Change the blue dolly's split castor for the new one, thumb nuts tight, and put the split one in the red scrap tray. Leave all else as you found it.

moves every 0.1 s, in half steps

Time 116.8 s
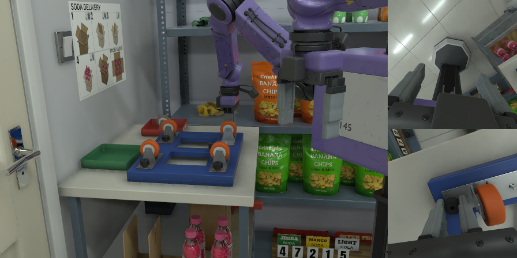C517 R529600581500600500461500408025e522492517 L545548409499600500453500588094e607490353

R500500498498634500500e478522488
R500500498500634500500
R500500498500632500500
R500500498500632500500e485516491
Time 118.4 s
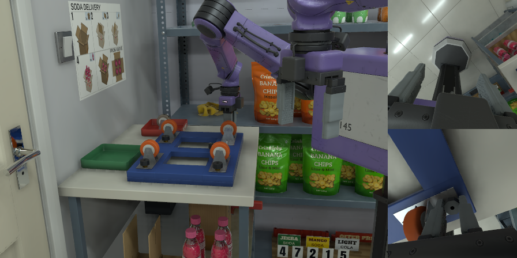C517 R529600581500600500553500585025e513501512 L544548409500600500453500588094e607490353

R500500498500634500500
R500500498500610500500
R500500498500566500500
hold
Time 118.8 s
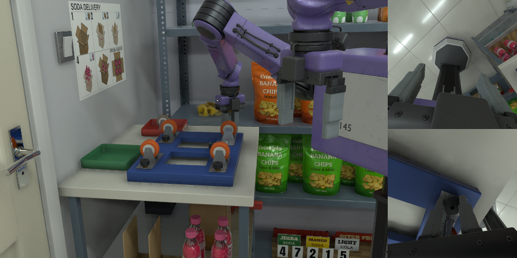C517 R529600581500600500594500533025e513502511 L544548409500600500453500588094e607490353

hold
hold
R500500500500500500510
R500500500500500500509
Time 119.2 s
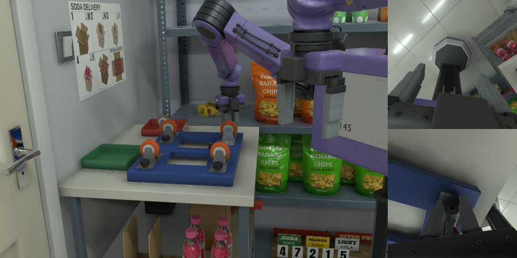C517 R529600581500600500595500530027e513502511 L545548409500600500453500588094e607490353

hold
hold
R500500500500492500500
R500500500500456500500e496502497
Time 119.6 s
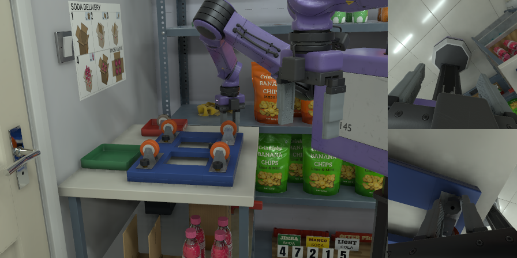C517 R529600581500600500595500531034e513502511 L544548409500600500453500588094e607490353

R500498500500414500500
R500498500500384500500e500498500
R500500500500374500500
R500500500500374500500e504496501
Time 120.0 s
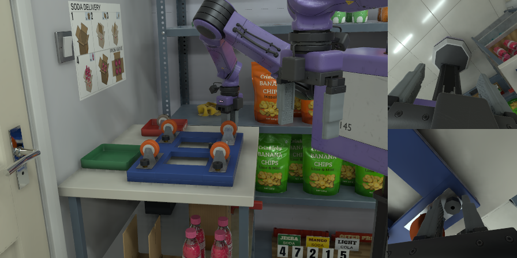C517 R529600581500600500561500580034e513501511 L544548409500600500453500588094e607490353

R500500500500372500500
R500500498500372500500e506494503
R500500498500372502500
R500500500500374502500e503494505
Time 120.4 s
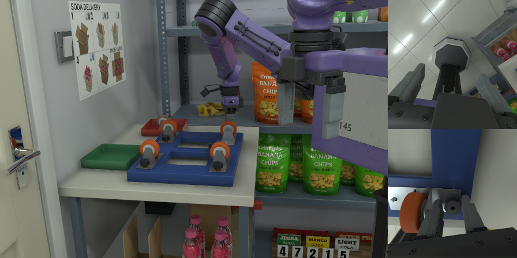C517 R529600581500600500486500599034e514500512 L544548409500600500453500588094e607490353

R502500500500374500500
R502500500500372500500
R500500500500372500500e509490506
R500500500500372500500
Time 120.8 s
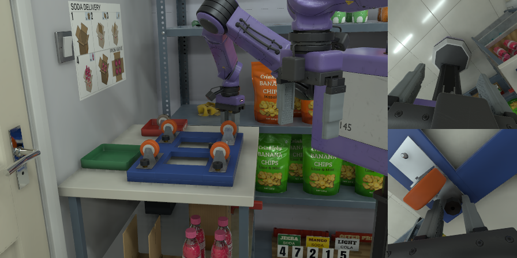C517 R529600581500600500420500561034e516498513 L544548409500600500453500588094e607490353

R500498500500372500500e508492503
R500498500500372500500
R500500500500374500500
R500500500500374500500e511486508
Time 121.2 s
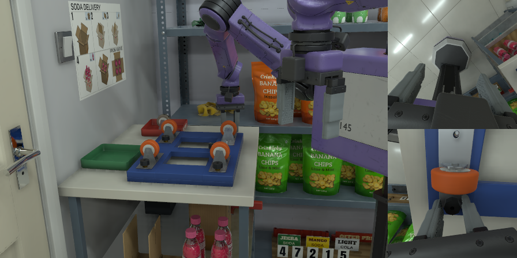C517 R529600581500600500401500486034e518496514 L544548409500600500453500588094e607490353

R500500500500374500500
R500500500500372500500
R500500500500372500500e517484509
R500500498500372500500
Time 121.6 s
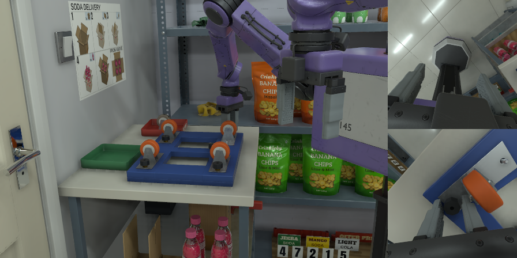C517 R529600581500600499439499420034e520493516 L544548409500600500453500588094e607490353

R502498500502372500500e517484507
R500498500500372500500
R500500500500374500500
R500500500500374500500e526480517
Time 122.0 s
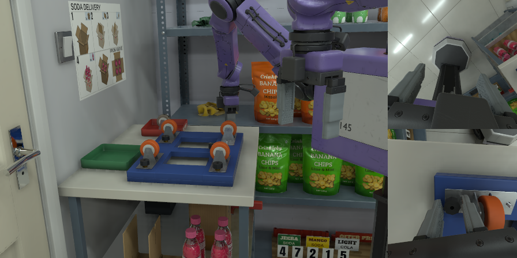C517 R529600581500600499514499401034e524490519 L544548409500600500453500588094e607490353

R500500500502374500500
R500500500502372500500
R500500498500380500500e529480517
R500500498500416500500
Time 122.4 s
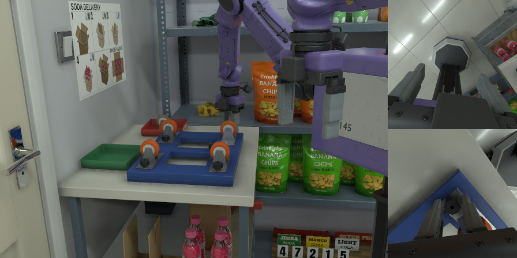C517 R529600581500600500579500439034e530486522 L544548409500600500453500588094e607490353

R500500500500458500500
hold
R500500500500498500466
hold
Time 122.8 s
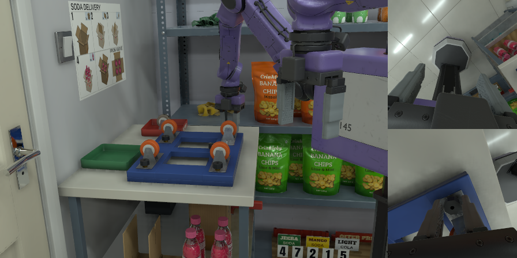C517 R529600581500600500589500455032e531485523 L544548409500600500453500588094e607490353

hold
hold
R500498500500508500500
R500498500500548500500
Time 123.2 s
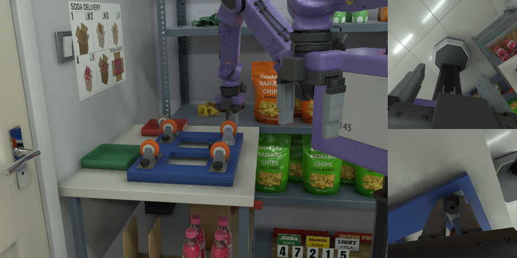C517 R529600581500600500588500452025e531485523 L544548409500600500453500588094e607490353

R500500500500592500500
R500500500500624500500e463524477
R500498500500634500500
R502500500500634500500
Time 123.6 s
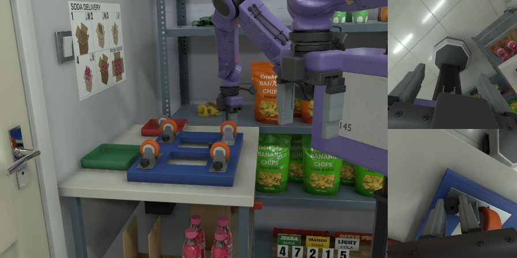C517 R529600581500600500533500406025e526488519 L544548409500600500453500588094e607490353

R502500500500636500500e471524481
R502500498500636500500
R502500498500636500500
R502500498500636500500e476522486
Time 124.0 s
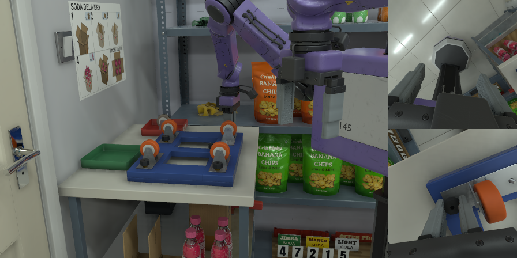C517 R529600582500600500452500412025e521492517 L544548409500600500453500588094e607490353

R502500498500636500500
R502500498500636500500
R500500498500636500500e484518489
R500500498500636500500
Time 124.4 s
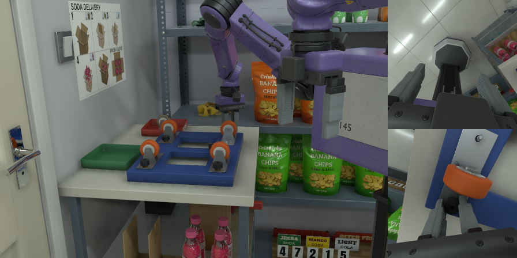C517 R529600582500600500403500477025e518495515 L545548409500600500453500588094e607490353

R500500498500636500500e484518489
R500500498500636500500
R500500498500636500500e487514492
R500500498500636500500
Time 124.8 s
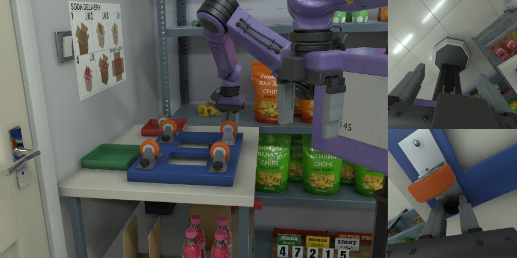C517 R530600582500600500418500557025e515498513 L545548409499600500453500588094e607490353

R500500498500636500500e491512492
R498500498500636500500
R498500498500636500500e491512494
R498500498500636500500
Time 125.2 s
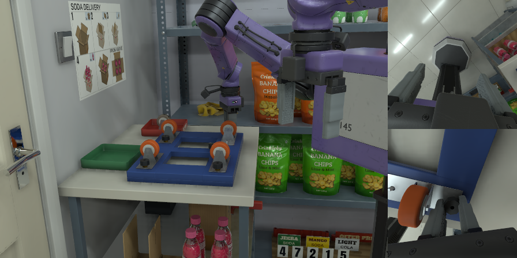C517 R530600581500600500487500599025e514500512 L545548409499600500453500588094e607490353

R498500498500636500500e493510495
R498500498500636500500
R498500500500636500500e493510495
R498500500500636500500
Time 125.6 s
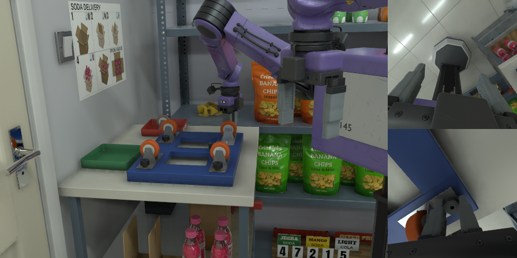C517 R530600581500600500565500576025e513501512 L545548409500600500453500588094e607490353

R498500500500628500500e494508497
R498500500500588500500
R500500500500544500500
hold
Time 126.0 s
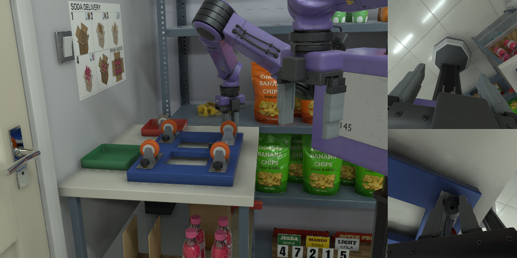C517 R530600581500600500593500536025e512503511 L545548409500600500453500588094e607490353

hold
hold
R500498500500500500510
R500498500500500500509
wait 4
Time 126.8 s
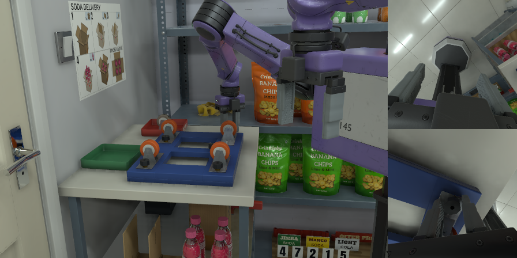C517 R529600581500600500593500536034e512502511 L544548409500600500453500588094e607490353

R500500500
hold
R500500500500476500500
R500500500500436500500e500498500
R500500500500398500500
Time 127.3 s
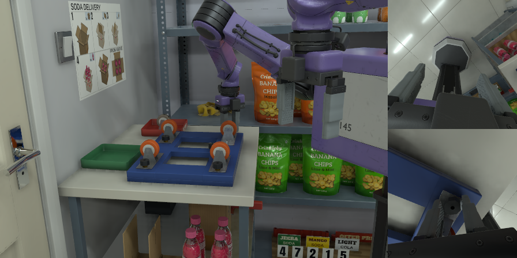C517 R529600581500600500587500549034e513502511 L544548409500600500453500588094e607490353

R500500500500378500500e502496500
R500500500500374500500
R500500500500372500500e504496501
R500500500500372502500
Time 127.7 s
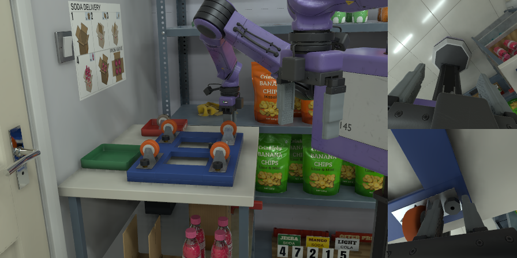C517 R529600581500600500530500595034e513501512 L544548409500600500453500588094e607490353

R500500498500372500500e504494503
R500498498500374500500
R500500500500374500500e504494503
R500500500500372500500
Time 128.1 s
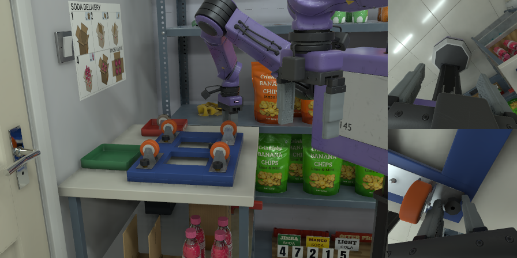C517 R529600581500600500454500589034e514499512 L544548409500600500453500588094e607490353

R502500500500372500500e505494505
R502498500500372500500
R502500500500374500500
R500500500500372500500e509490506
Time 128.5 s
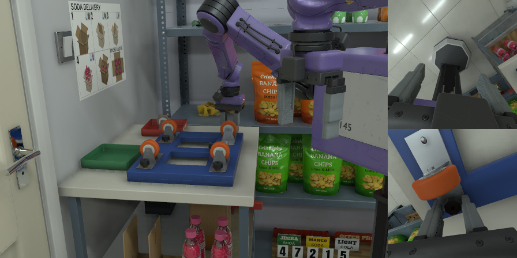C517 R530600581500600500405500530034e516498513 L544548409500600500453500588094e607490353

R500500500500372500500
R500500500500396500500
R500500500500438500500
hold
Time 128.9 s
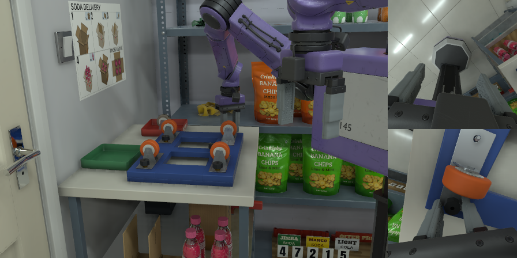C517 R529600581500600500406500467034e518496515 L544548409500600500453500588094e607490353

hold
R498498500500500500466
hold
hold
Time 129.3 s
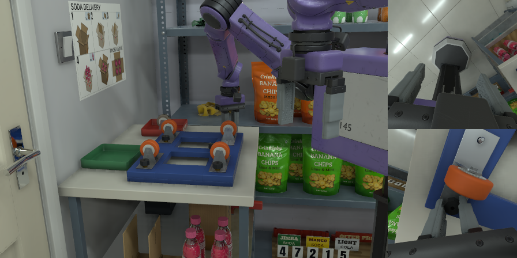C517 R529600581500600500407500464025e518496515 L544548409500600500453500588094e607490353

R500500500
R500500500500524500500
R500500500500564500500e489512492
R500500500500600500500
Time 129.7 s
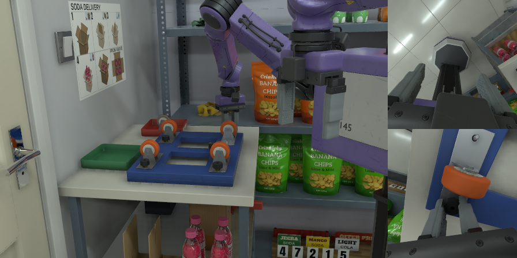C517 R529600581500600500402500478025e517496514 L545548409500600500453500588094e607490353

R500500500500620500500
R500500500500624500500e489512492
R500500500500626500500
R500500500500624500500
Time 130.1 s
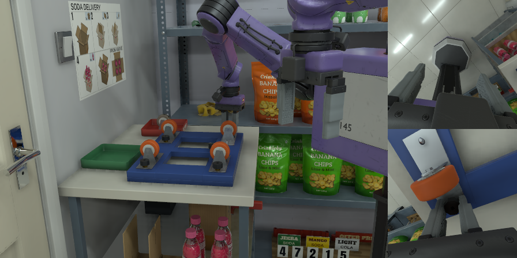C517 R529600581500600500413500550025e515499513 L545548409500600500453500588094e607490353

R500500498500624500500e491512494
R500500498500624500500
R500500498500624500500e491512494
R500500498500626500500
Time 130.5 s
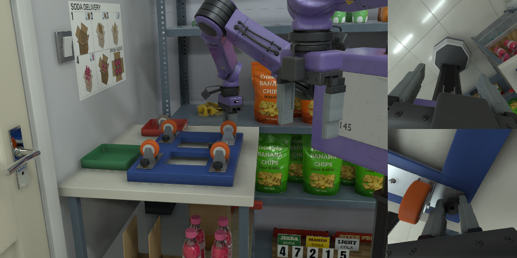C517 R529600581500600500472500596025e514500512 L544548409500600500453500588094e607490353

R500500498500626500500e493510495
R500500498500618500500
R500500498500606500500
R500500498500586500500e496506499
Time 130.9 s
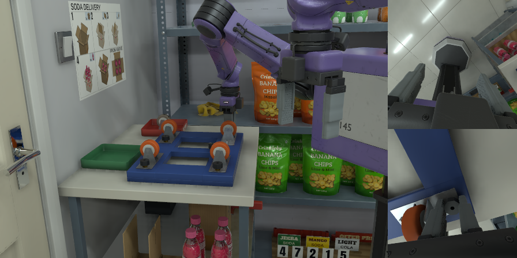C517 R529600581500600500543500590025e513501512 L544548409500600500453500588094e607490353

R500500498500564500500
R500500498500542500500
hold
hold
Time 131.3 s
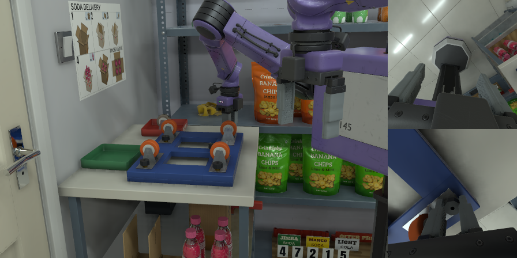C517 R529600582500600500567500574025e513502511 L544548409500600500453500588094e607490353

hold
hold
R500500498500504500510
hold
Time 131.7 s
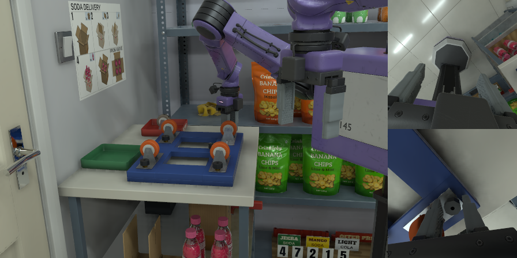C517 R529600581500600500568500574035e513502511 L545548409500600500453500588094e607490353

hold
hold
R502496500500484500500
R502488500500454500500e503496496
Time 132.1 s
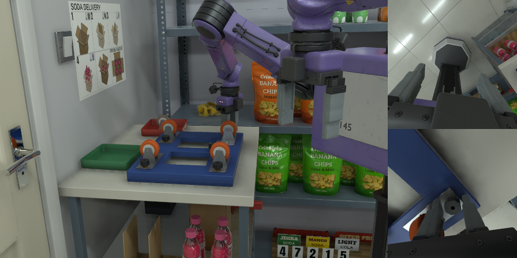C517 R529600581500600500564500576035e513502511 L544548409500600500453500588094e607490353

R500474500500422500500e508490491
R500460500500402500500e511484486
R500446500500392500500e518476481
R500434498498386500500e522470475
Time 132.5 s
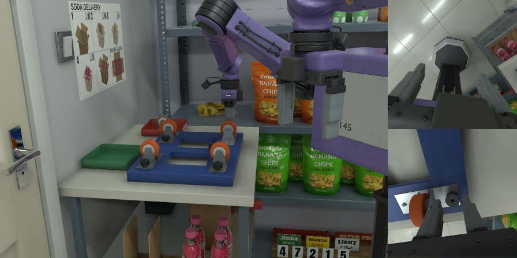C517 R529593581500600500511500599035e514499509 L544548409500600500453500588094e607490353

R494434487500380500500e527468464
R485444467500376500500e529468450
R475462445500370500500e529470436
R469480430498368500500e530476432
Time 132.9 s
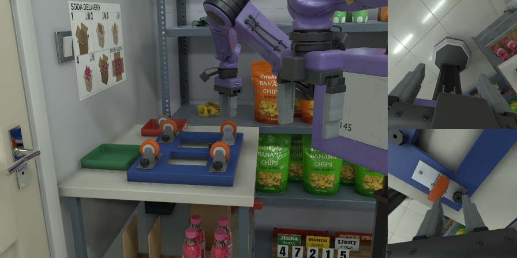C517 R526584575500600500438500578035e519493501 L545548409500600500453500588094e607490353

R467494423498364500500e532480432
R465500423500364500500e538480433
R464500425500364500503e543480438
R466500425500364500500e547480441
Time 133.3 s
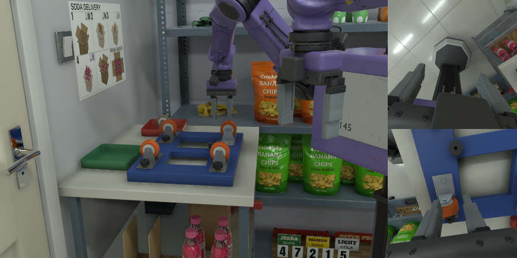C517 R520583561500600501400500506038e526490488 L544548409500600500453500588094e607490353

R467500423498366500500e548482447
R465500423498366500500e549484450
R466506425498370500500e546486459
R469516432500374500500e538488470
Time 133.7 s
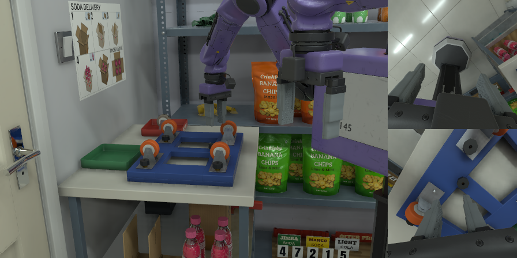C517 R514584548500600500427500431038e534487479 L545548409500600500453500588094e607490353

R477530447500380500500e522488492
R485542469498384500500e504488515
R494544487498392500503e495488532
R498536498498400500500e494488534
